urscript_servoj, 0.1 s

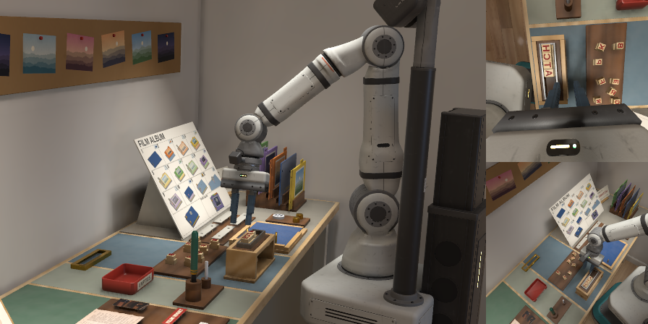R joints -29 -3 135 20 47 91, 324 210 113, -6 25 -97, 97 25 0, 27. Torso joints 372. Camera -505 1648 581, 49 -85 -19, -86 -51 4
servoj([-0.5061, -0.0595, 2.3487, 0.3511, 0.8138, 1.5880])
rq_move(194)
set_torso([0.372])

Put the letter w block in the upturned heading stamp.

servoj([-0.5818, 0.0427, 2.2319, -0.0441, 0.8738, 1.8882])
